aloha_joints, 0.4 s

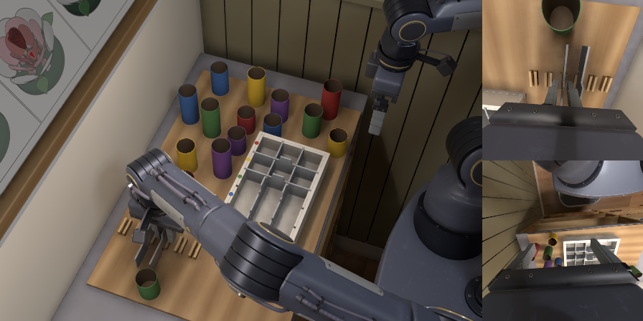R joints -18 -16 4 118 -18 85 25, 260 -212 261, 0 0 -100, 1 100 0, 110. L joints -6 61 16 61 -35 69 -60, 606 79 44, 0 0 -100, 100 -1 0, 17. Torso joints 501. Base. Camera 235 605 1183, 21 -54 -82, -94 -34 -1
[-0.109, 1.058, 0.274, 1.062, -0.619, 1.212, -1.044, 0.16, -0.309, -0.275, 0.072, 2.054, -0.306, 1.491, 0.429, 1.00, 0.501, 0.000, 0.000, 0.000]

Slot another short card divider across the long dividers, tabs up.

[-0.108, 1.057, 0.273, 1.071, -0.621, 1.198, -1.040, 0.16, -0.309, -0.275, 0.072, 2.055, -0.306, 1.491, 0.429, 1.00, 0.501, 0.000, 0.000, 0.000]
